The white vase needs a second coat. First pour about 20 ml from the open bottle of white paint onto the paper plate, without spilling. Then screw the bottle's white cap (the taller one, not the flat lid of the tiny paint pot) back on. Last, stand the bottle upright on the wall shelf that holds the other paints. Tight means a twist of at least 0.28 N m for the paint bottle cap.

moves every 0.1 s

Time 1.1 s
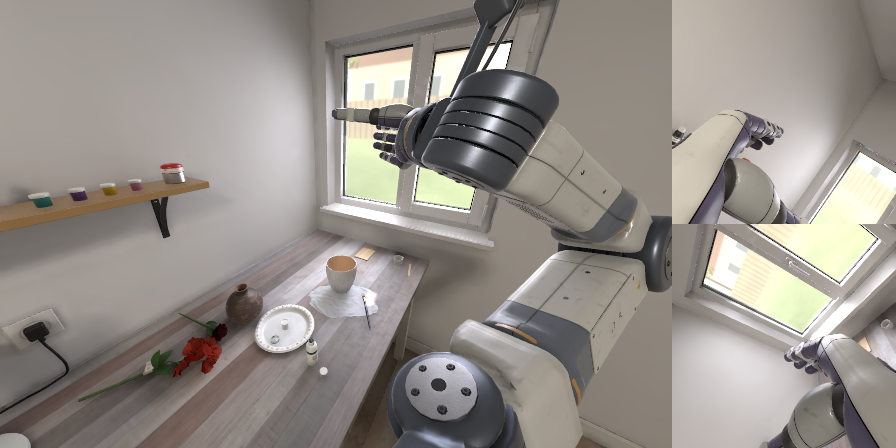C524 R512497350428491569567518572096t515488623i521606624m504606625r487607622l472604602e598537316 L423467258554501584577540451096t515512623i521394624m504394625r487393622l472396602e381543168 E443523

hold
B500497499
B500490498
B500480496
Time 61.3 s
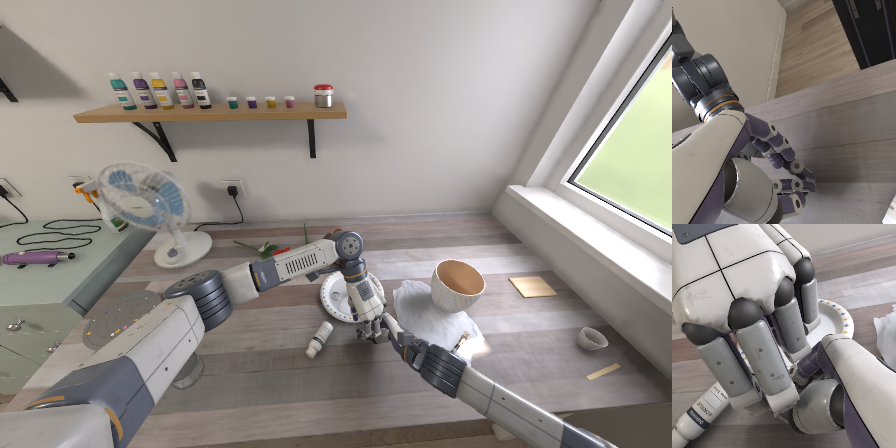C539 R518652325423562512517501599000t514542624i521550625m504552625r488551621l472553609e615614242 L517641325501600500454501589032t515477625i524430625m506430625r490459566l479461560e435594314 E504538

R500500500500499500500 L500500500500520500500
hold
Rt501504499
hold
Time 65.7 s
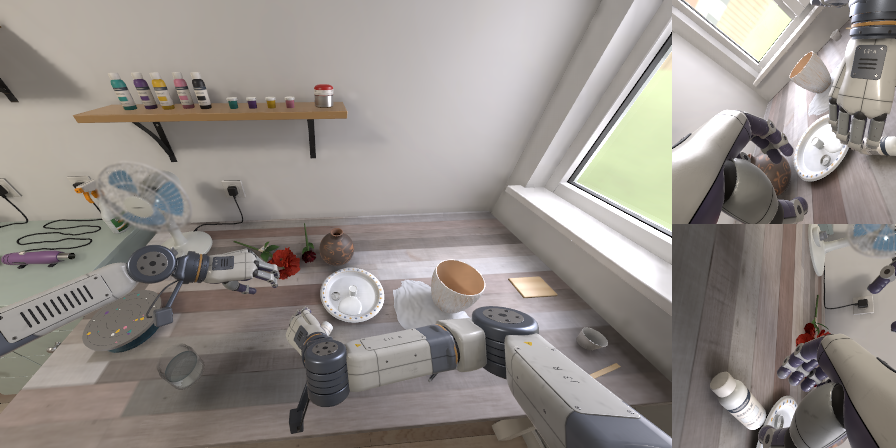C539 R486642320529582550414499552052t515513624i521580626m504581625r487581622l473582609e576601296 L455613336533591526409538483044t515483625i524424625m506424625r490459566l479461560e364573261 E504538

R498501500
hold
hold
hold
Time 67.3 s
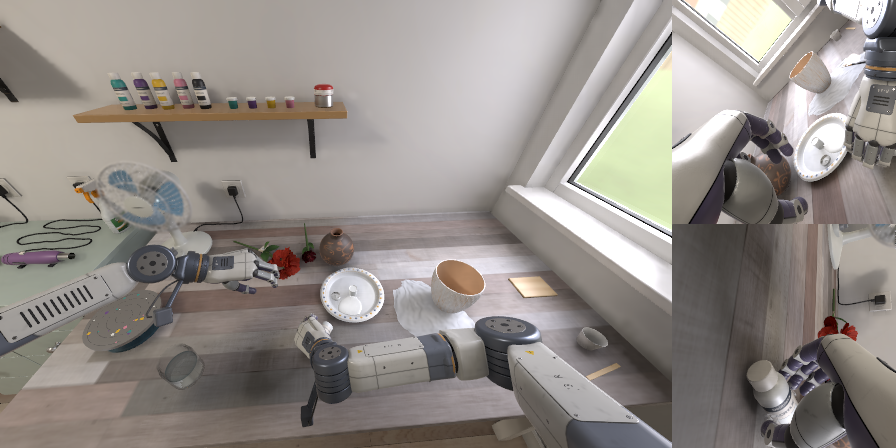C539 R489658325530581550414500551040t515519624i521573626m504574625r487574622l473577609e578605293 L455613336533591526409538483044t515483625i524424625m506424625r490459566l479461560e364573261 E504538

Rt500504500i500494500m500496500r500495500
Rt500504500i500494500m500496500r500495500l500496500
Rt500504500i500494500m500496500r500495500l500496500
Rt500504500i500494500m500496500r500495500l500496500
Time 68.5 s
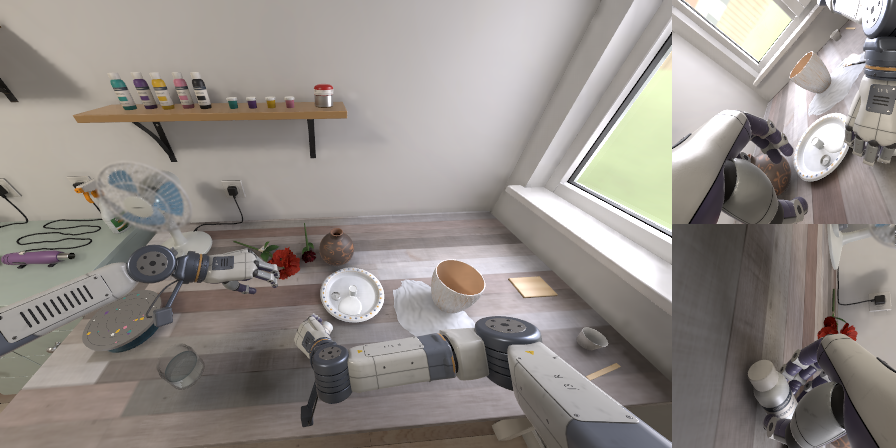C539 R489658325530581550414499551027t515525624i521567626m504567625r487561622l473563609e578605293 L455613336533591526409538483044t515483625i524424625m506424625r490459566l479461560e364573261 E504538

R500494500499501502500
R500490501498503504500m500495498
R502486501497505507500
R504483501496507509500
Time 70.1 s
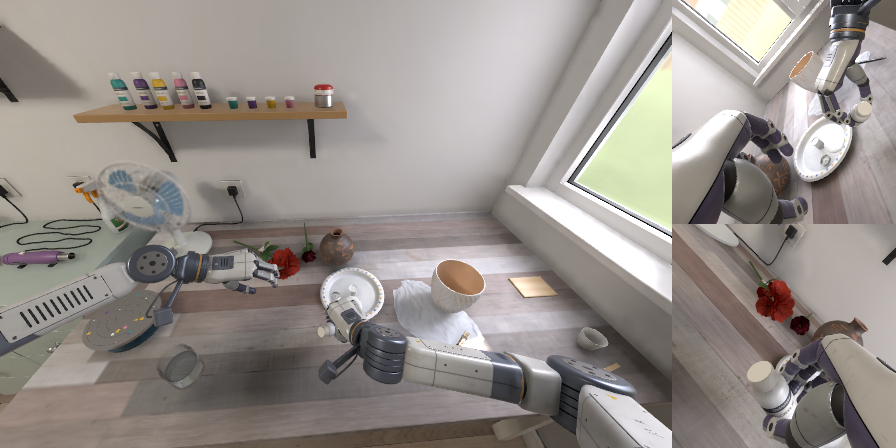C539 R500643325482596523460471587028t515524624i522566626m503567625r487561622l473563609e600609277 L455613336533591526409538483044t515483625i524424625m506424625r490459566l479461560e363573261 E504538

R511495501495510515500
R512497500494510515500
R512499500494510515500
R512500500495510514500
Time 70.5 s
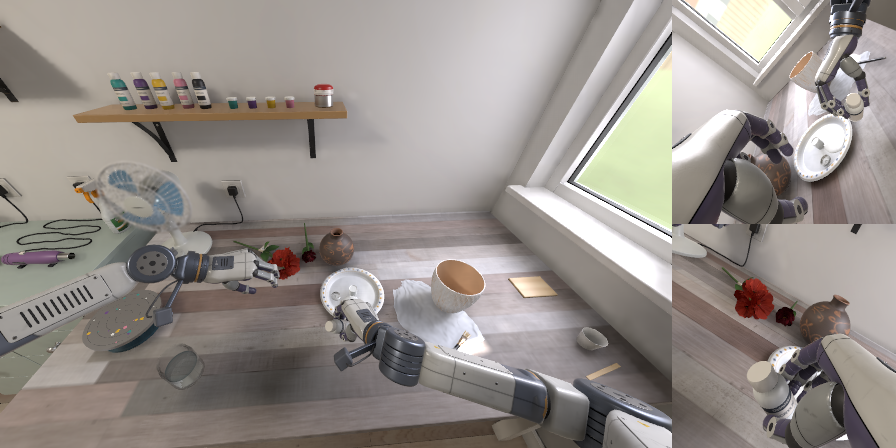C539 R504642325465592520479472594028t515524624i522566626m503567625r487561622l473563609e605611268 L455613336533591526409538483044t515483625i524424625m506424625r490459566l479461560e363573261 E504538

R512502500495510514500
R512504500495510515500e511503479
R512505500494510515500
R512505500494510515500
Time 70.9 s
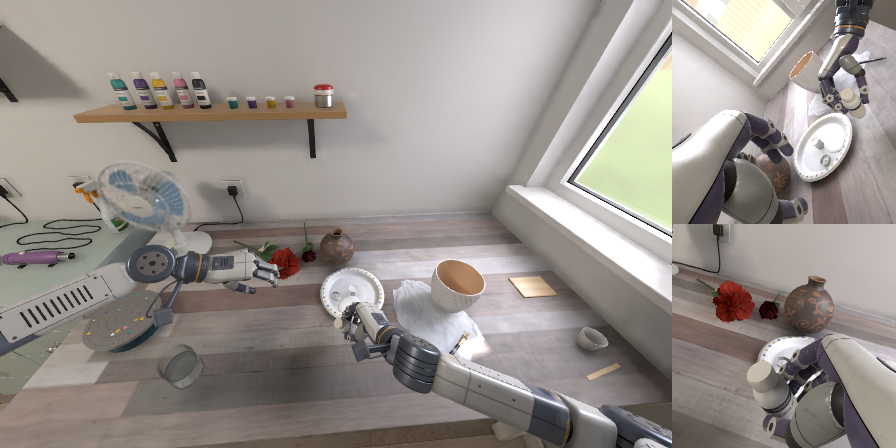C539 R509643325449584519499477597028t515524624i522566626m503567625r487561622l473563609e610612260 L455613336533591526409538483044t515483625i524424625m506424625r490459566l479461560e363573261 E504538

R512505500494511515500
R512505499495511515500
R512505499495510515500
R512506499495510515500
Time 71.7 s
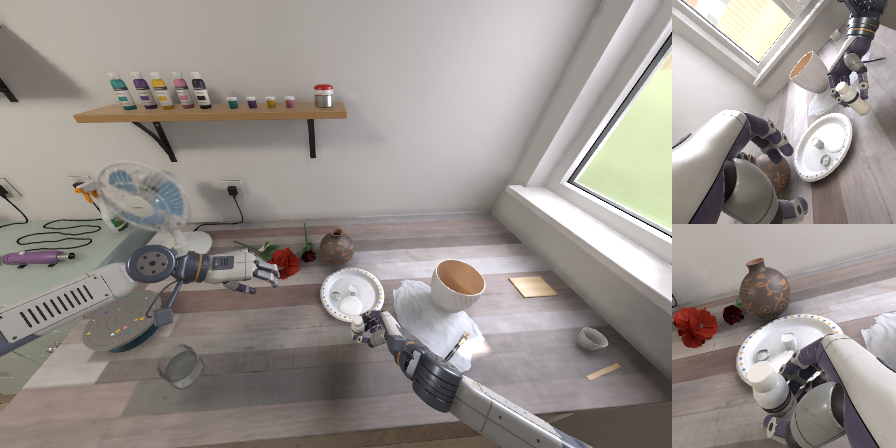C539 R517646325426562526531497595028t515524624i522566626m503567625r487561622l473563609e612617241 L455613336533591526409538483044t515483625i524424625m506424625r490459566l479461560e363573261 E504538

R505502499497505506500
R502501500498503504500e500500497
hold
hold
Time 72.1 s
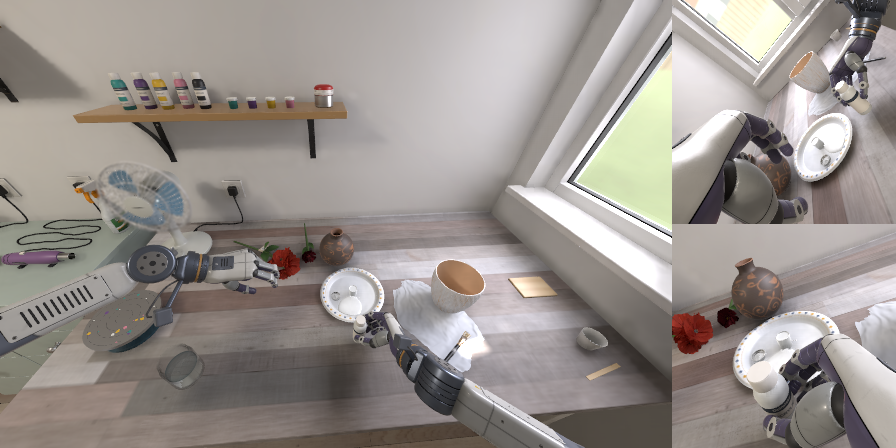C539 R517646325424558527534500594028t515524624i522566626m503567625r487561622l473563609e612617238 L455613336533591526409538483044t515483625i524424625m506424625r490459566l479461560e364573261 E504538

hold
hold
R501503500 L505501499499498500500t500498500i500502500m500502500
R501506500 L512502498498495501500
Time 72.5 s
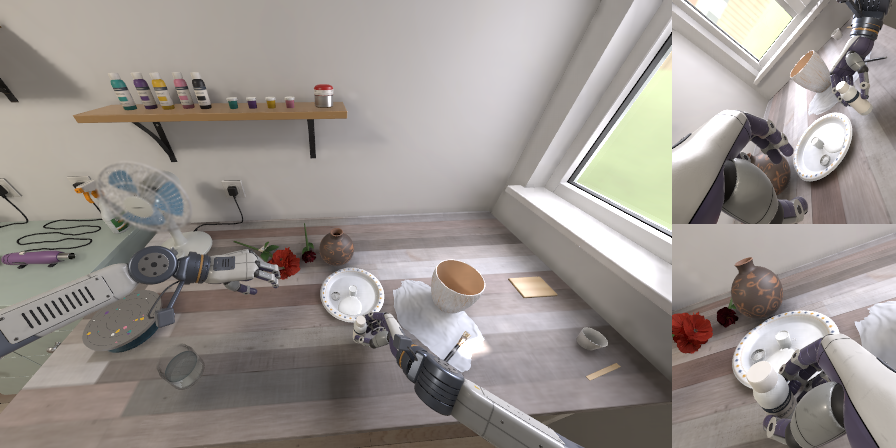C539 R518647325424559527534500594028t515524624i522566626m503567625r487561622l473563609e612617238 L456614336532591526409538481042t515482625i524425625m506425625r490459566l479461560e364573262 E504538

R501509500 L522504496496492502500
R500510500 L531506495494490503500
R500510500 L538507493493487504500
R500509500 L542508493493485504500
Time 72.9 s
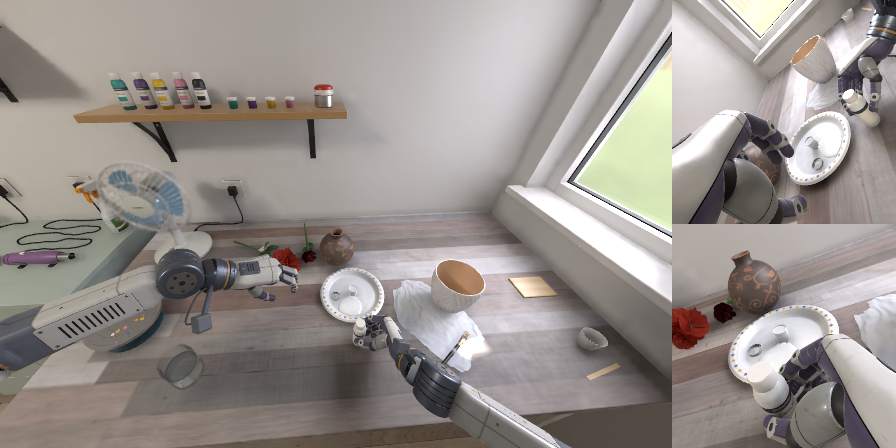C539 R518651325424559527534500594028t515524624i522566626m503567625r487561622l473563609e611619237 L469616333524595522412531464040t515481625i524426625m506426625r490459566l479461560e367578268 E504538

R501507500 L545508493493484504500
R500504499 L547509493492483504500
L547509494492482505500
Rt500517496i499487496m501495499 L547509494492482505500
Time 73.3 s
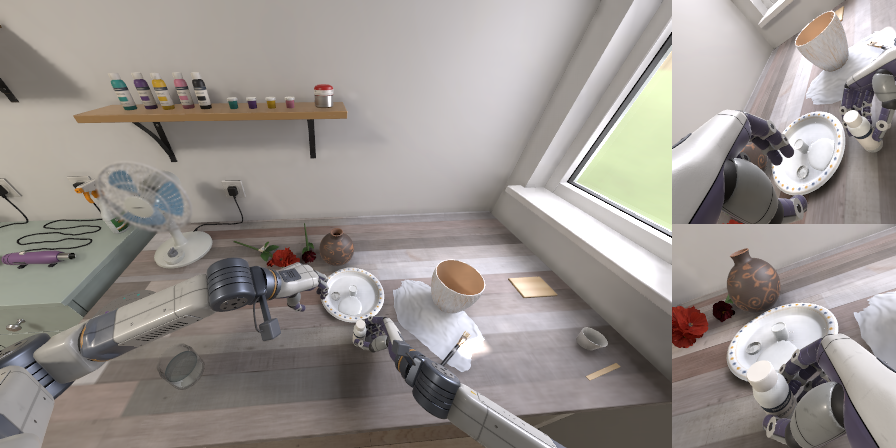C539 R518652325424558528534500594027t515524624i522566626m504567625r487561622l473563609e610619236 L488620330513598516421520442040t515481625i524426625m506426625r490459566l479461560e382595282 E504538

Rt501519495i499486495m501495498 L547510493492483505500
Rt501521494i499485495m501494498 L546511493492483505500e562528533
L542512494492484504500
R501502500 L538513495493486504500
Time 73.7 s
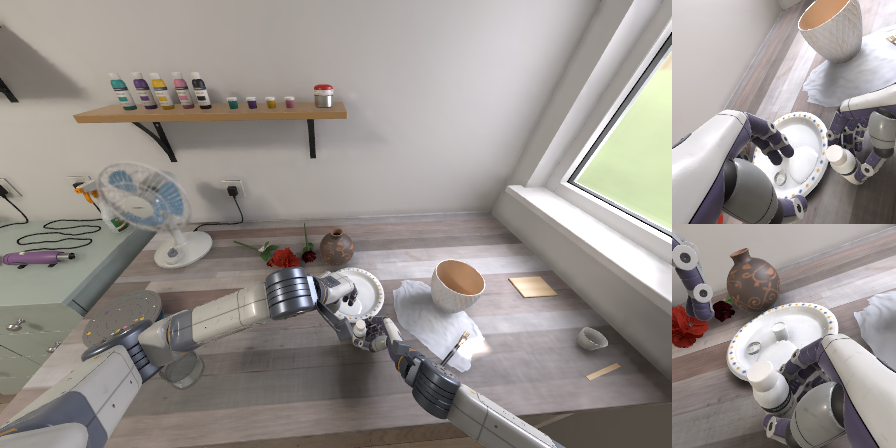C539 R518652325424558528534500594027t515524624i522566625m505567625r487561622l473563609e610619236 L505625327505600506436508423040t515481625i524426625m506426625r490459566l479461560e407607295 E504538

L532515495494488504500
L527514497496490503500
L519511498497493502500
R500502500 L512507499498495501500
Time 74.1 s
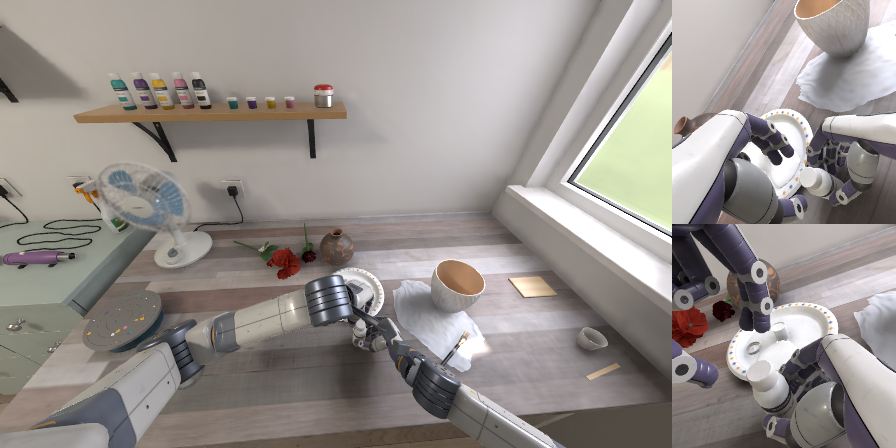C539 R518652325424558527534500594027t515524624i522566625m505567625r487561622l473563609e610619236 L515630325500600501446501416040t515481625i524426625m506426625r490459566l479461560e423612298 E504538

L505504500
hold
L500500500
L500500500
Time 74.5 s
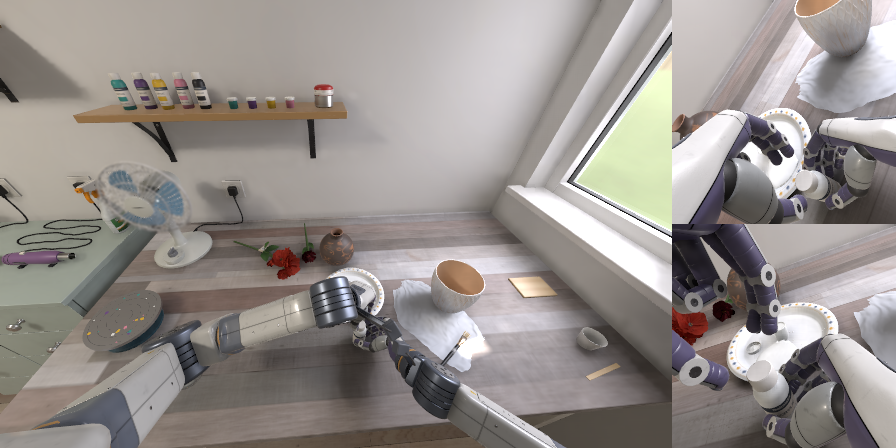C539 R518652325424558528534500594027t515524624i522566625m505567625r487561622l473563609e610619236 L516631325500600500448501415040t515481625i524426625m506426625r490459566l479461560e425613298 E504538

hold
L500501500t500497500i500501500
L500504500499500501500t500491498i500505499m500504499r500500499l500499498
L500509500t500497500i500502500m500501500r500501500l500500499
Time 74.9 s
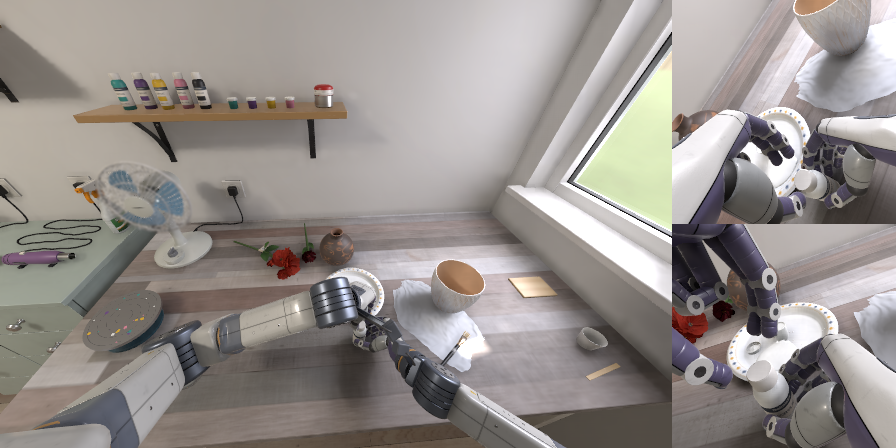C539 R518652325424558528534500594027t515524624i522566625m505567625r487561622l473563609e610619236 L516632325500600500448500415033t515476624i524428625m506428625r490459565l479461559e426613298 E504538

L501514501t500501500m500501500
L501516501r500500501l500500501
L501516500500501500500
L500513500t500496500i500505500m500504500
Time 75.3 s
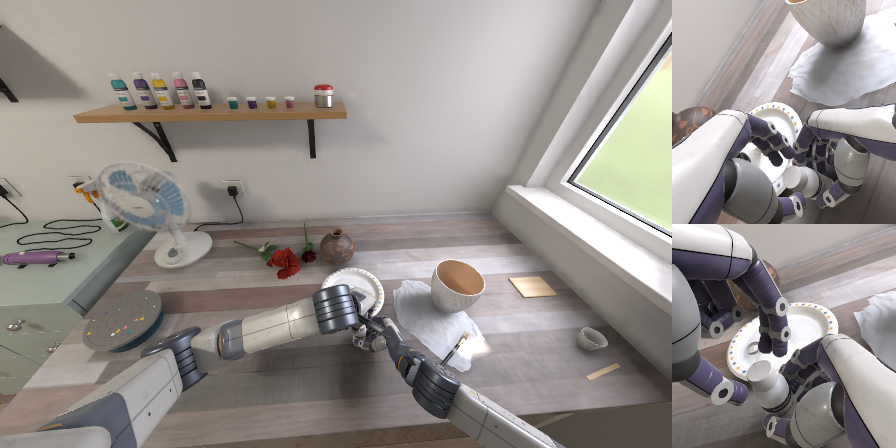C539 R518652325424558528534500594027t515524624i522566625m505567625r487561622l473563609e610619236 L516638325499600500447499415036t515479624i524428625m506428625r490460566l479461560e425615296 E504538

L500509501t500495500
L500505501t500495500i500505500m500504500
Lt500496500i500505500m500504500
L500501500t500496500i500505500m500504500
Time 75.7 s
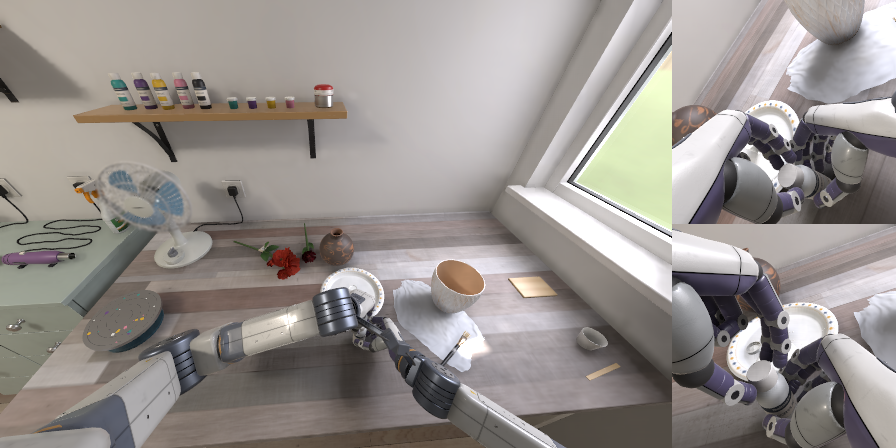C539 R518652325424558528534500594027t515524624i522566625m505567625r487561622l473563609e610619236 L516640325499600500447499415024t515473624i524435626m506433625r490460566l479461560e424616295 E504538

Lt500496500i500505500m500504500
Lt500501500i500506500m500504500
Li500501500m500504501
Lm500504501
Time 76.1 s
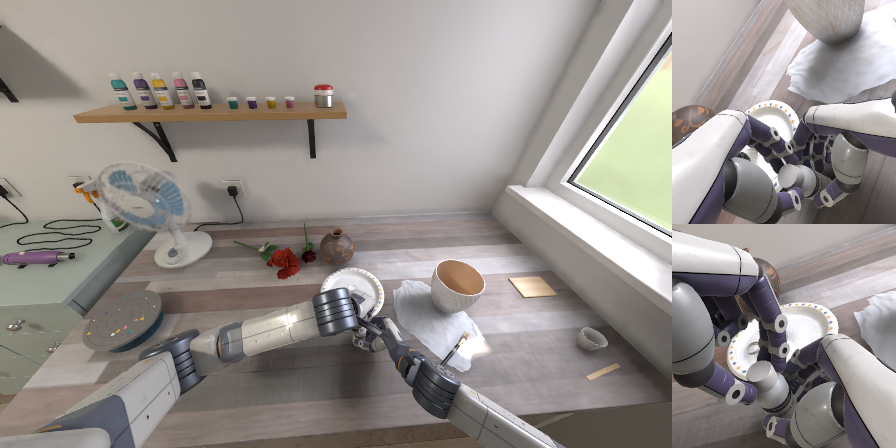C539 R518652325424558527534500594027t515524624i522566625m505567625r487561622l473563609e610619236 L516640325499600500447499415021t515474625i524437626m506437626r490460566l479461560e424616295 E504538

Lm500505500
Lt500490498i499507498m500504498r500500499l500500499
Lt502479494i498512496m500508495r500500497l500500497
Lt503471489i497516494m499512493l501500497
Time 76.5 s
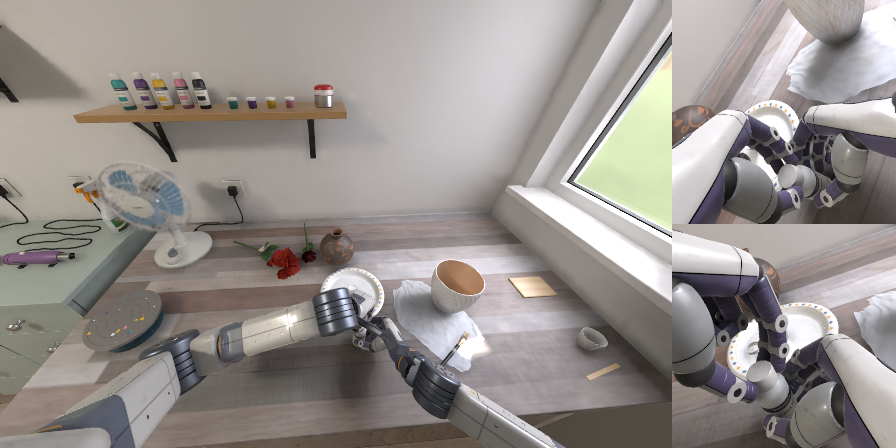C539 R518652325424558527534500594027t515524624i522566625m505567625r487561622l473563609e610619236 L516640325499600500447499415017t515471624i524439625m506439625r490460564l478461558e424616294 E504538

Lt502478493i498513496m499510495r500500497
Lr500500497l501499498
Ll501500498
L500500500500504500500r500500497l500500498
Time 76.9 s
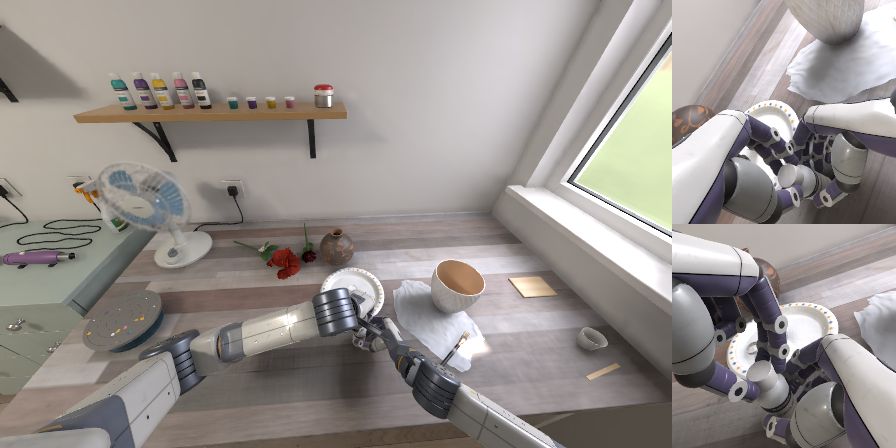C539 R518652325424558528534500594027t515524624i522566625m505567625r487561622l473563609e610619236 L516640325500600500447499415016t515471624i524439626m505440625r490460561l479460555e424616294 E504538

L500500500500510500500r500500497l500500498
L500500500500514500500
L500500500500515500500t501476491i497514494m500510495r500499497l500499498
R500502500500499500500 L500500500500515500500t501473490i497516494m500512495l500499498
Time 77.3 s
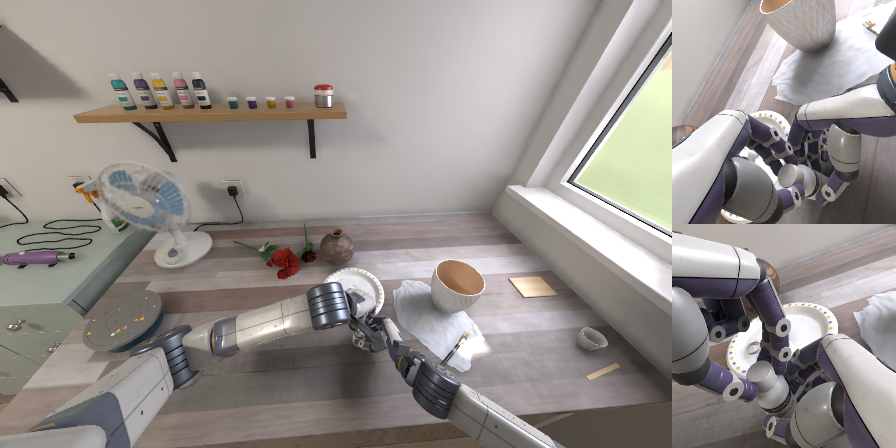C539 R518652325424558528534500594027t516524624i522566625m505566625r487561622l473563609e610619236 L516640325499600500432499427016t517471624i524439626m505440624r490459558l479460553e421613296 E504538

L500500500500515500500t500470487i497518493m500513494
L500500500499512499500m500512494r499499499l500499499
L500500500499508499500l500499499e494493505
Rt499522494m500496499 L501500500500506500500t498471488
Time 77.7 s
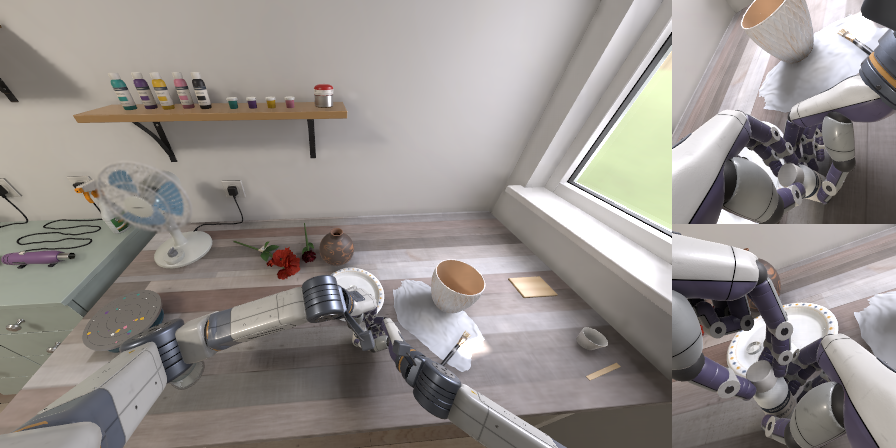C539 R518652325423558527534500594027t517523625i522565625m505566624r487561622l473563609e611619236 L516640325500600499422499437015t519470624i525439626m505441624r490458557l478458551e418610297 E504538

L501500500500505500500t497471488r500499499
R500500500500500500500 L500500500500500500500
hold
hold
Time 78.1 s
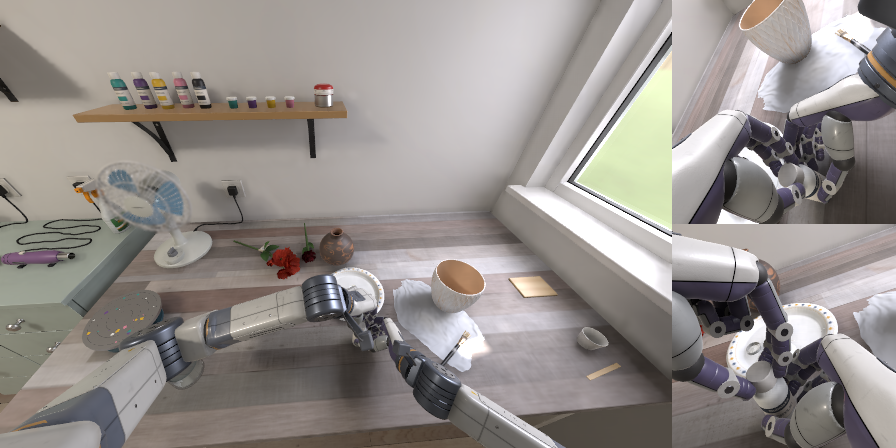C539 R518652325423558528534500594027t516523625i522565625m504566624r487561622l473563609e610619236 L516639325500600500422499438015t518470624i525439626m505441624r490458556l478458551e417610298 E504538

hold
Lt496471488m501511495r500499500
hold
L500500500500504500500
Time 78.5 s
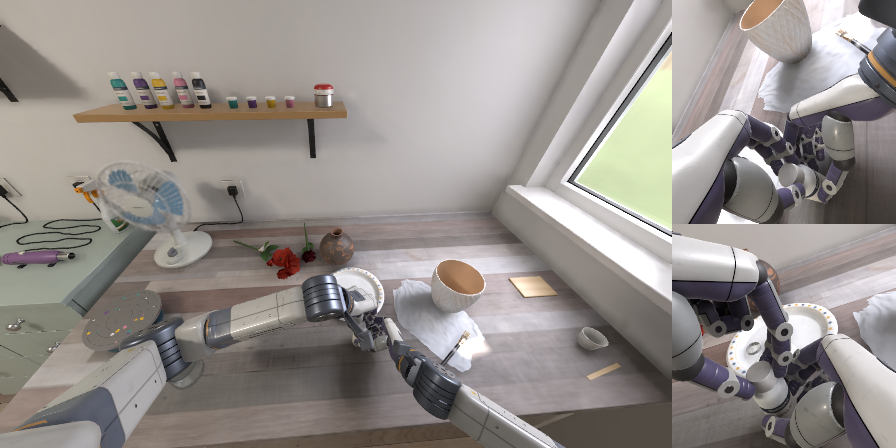C539 R518652325423558528534500594027t516523625i521565625m504566624r487561622l473563609e610619236 L516639325500600500421499438016t518470624i525439626m506440625r490457556l478458551e417610298 E504538

R500500500500499500500 L500500500500509500500
Rt498522494m500497500 L500500500500512500500t495471488
L500500500500513500500
R500501501500498500500 L500500500500514500500
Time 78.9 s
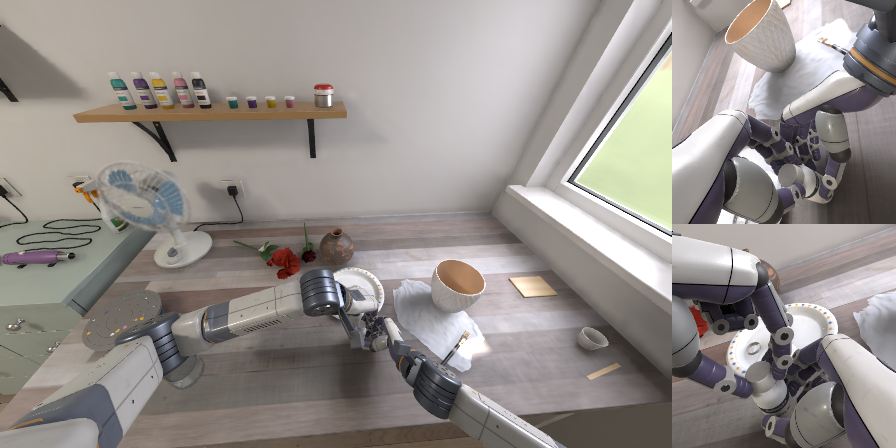C539 R518652325423558527534500594026t516524625i521565625m504565625r487561622l473563609e611619236 L516639325499600500413499451016t519470624i525439626m506440625r490457556l478458551e416608299 E504538

L500500500500514500500
L500500500500511500500t494470488m499511495
hold
Rt497522494
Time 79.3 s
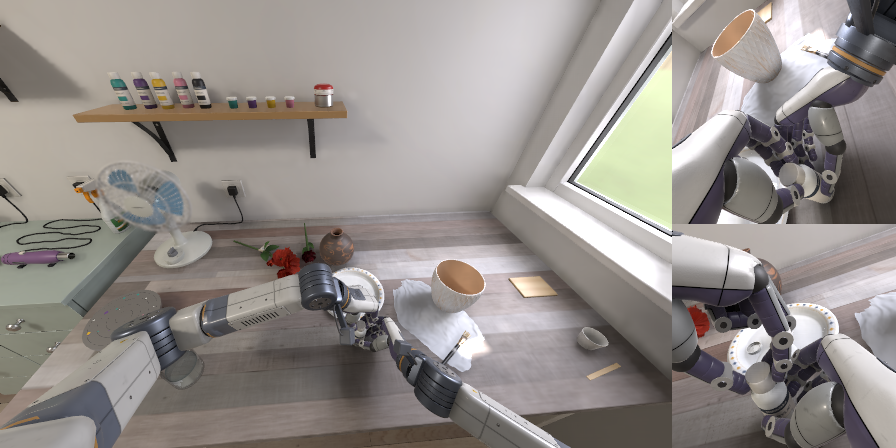C539 R518652325423558527533500594026t516523625i521565625m504565624r487561622l473563609e611618237 L516639325499600500408499462015t517470624i525438626m506441624r490457556l478458551e415605300 E504538

hold
hold
Rt497526492i499484495
R500501500500499500500t498531489i499482493m500496499 L501501500499502500500
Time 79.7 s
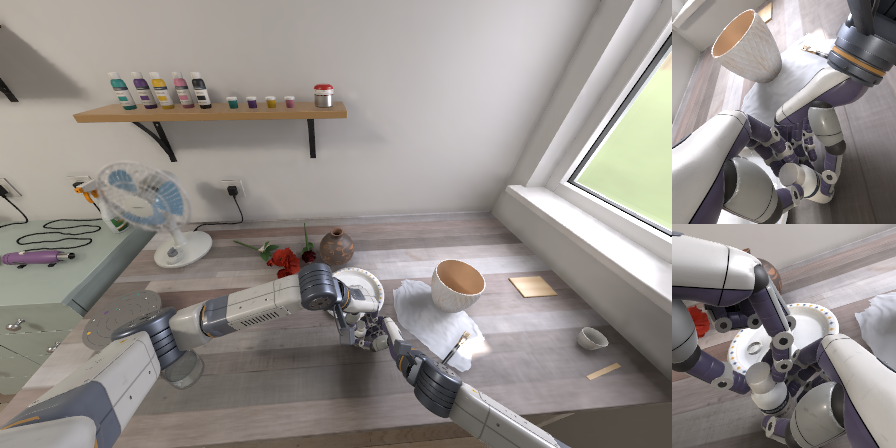C539 R518652325423558527533500594026t516523625i521565625m504565624r487561622l473563609e611618237 L516639325499600500408500462015t516470624i524438626m506441624r490457556l478458551e415605300 E504538

Rt498532489 L501501500499506500500t495471488i496520492m500509496
R500501500500498500500t499533488i499479493m500494499r500497500l500497500 L500500500500512500500
Rt499533488 L500501500500515500500
L500501501500515500500
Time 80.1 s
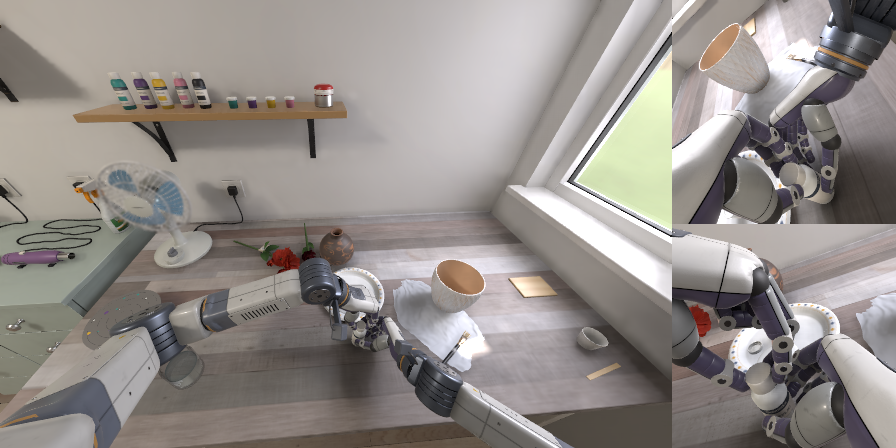C539 R518652325423558526532500595025t515524625i521564625m504564625r487559622l473561609e611618237 L517639325499600500403499476015t516470624i523438626m506442624r490457556l478458551e414604302 E504538

L500500500500510500500m500507497
hold
hold
L500500500500505500500
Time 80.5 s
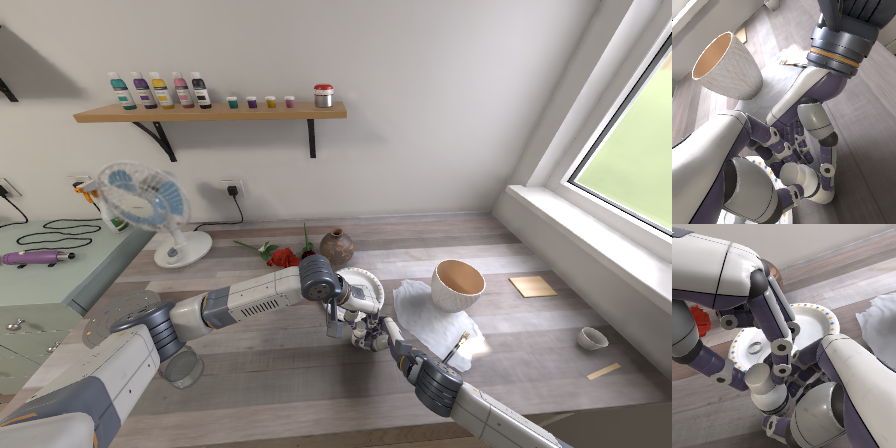C539 R518652325423558526532500595025t515523625i521564625m504564625r487559622l473560609e611618237 L517639325500600500402500482014t517470624i523438626m506443624r490457556l478458551e414603302 E504538

R499501501500498500500 L500500500500508500500
Lt493471487i497521491m500505497
L501500500500503500500
hold
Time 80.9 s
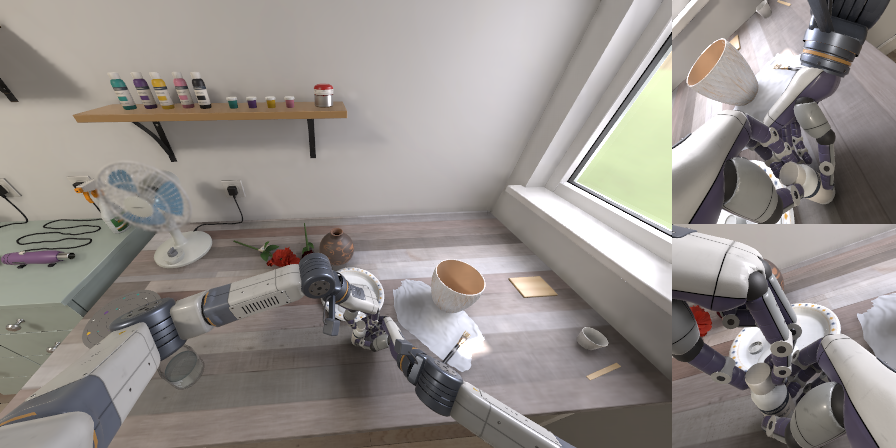C539 R518652325423558526531500595025t516523625i521564625m504564625r487559622l473560609e612618237 L517639325500600501401500488014t517469624i523438626m506443624r490457556l478458551e414602303 E504538

hold
hold
Lt495485495i499511496m500503499
Lt500501500i500501500m500501500
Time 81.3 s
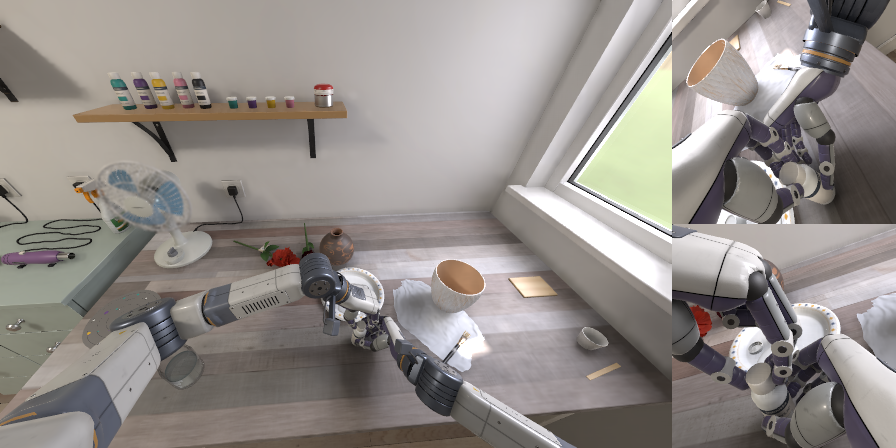C539 R518652325423558526531500595025t515523625i521564625m504564625r487559622l473560609e612618237 L517639325500600501401500488015t517470624i523437626m506442624r490457556l478458551e414602303 E504538

Rt498534488 Lt500502500i500498500m500498500
Lt499504500i500496500m500495500
R500502501 Lt498509500i500489500m500486501r500501502l500501501
Lt497514500i500486499m500480501r500500504l500501503
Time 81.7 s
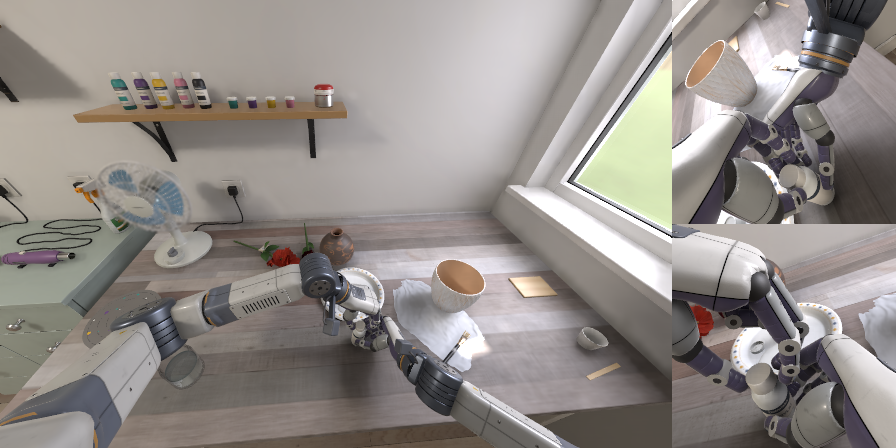C539 R518651325422558525530500595025t513524624i522565626m504565626r487559622l473560609e612618238 L517639325500600500401500489030t517477624i523429626m506434625r490457557l478459551e415602303 E504538

Lt497512500i501491499m500485501r500501504l500501503
Lt498504500m501493500r500503504l501502506
Lr500503504l500501503
Lt500497500r500501504l500500503
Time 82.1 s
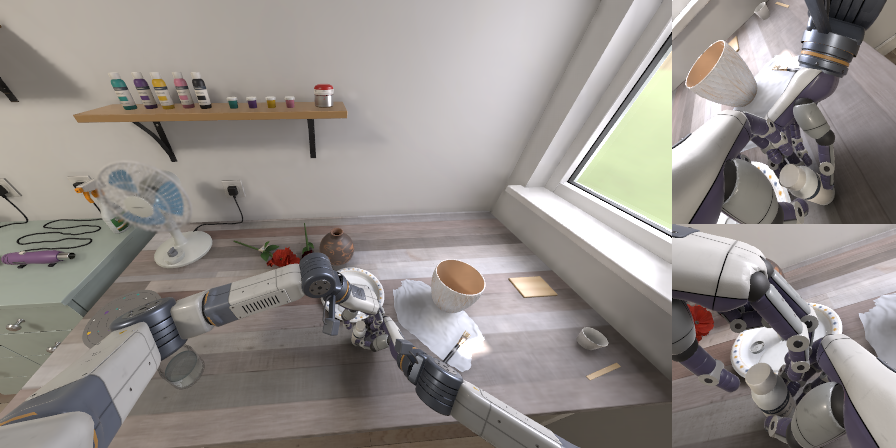C539 R518651325422558525530500595025t513524624i522565626m504565626r487559622l473560609e612617238 L517639325500600500401500489045t515484624i524423625m506424625r490460562l478461557e415602303 E504538

Lr500499503l500500502
Rt502532488m501492497 Lr500500502
Lr500500502
Ll501500501
